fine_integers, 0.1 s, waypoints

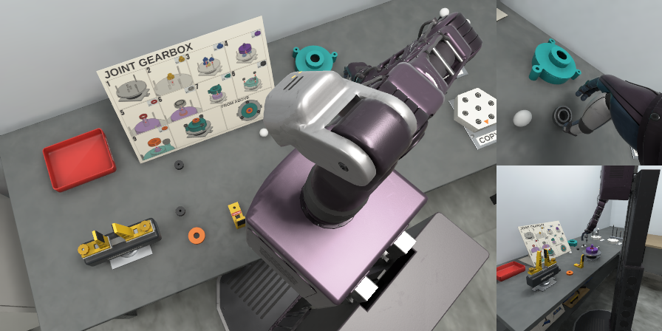R 253 -492 59, 0 0 -100, 71 -70 0, 54, tips 13 6 105, 20 73 106, 5 72 105, -8 34 56, -18 33 49. Base. Camera 25 157 1207, 22 -23 -95, -73 -69 0
25272,-49207,5890,-28951,-12118,28,5367,1292,609,10466,1995,7252,10586,501,7221,10537,-798,3380,5559,-1827,3329,4950,0,0,0

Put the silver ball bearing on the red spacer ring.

24981,-49079,3342,-28862,-12359,-14,5458,1292,637,10466,1995,7189,10583,498,7238,10540,-799,3381,5570,-1740,3270,5030,-16,-31,-11
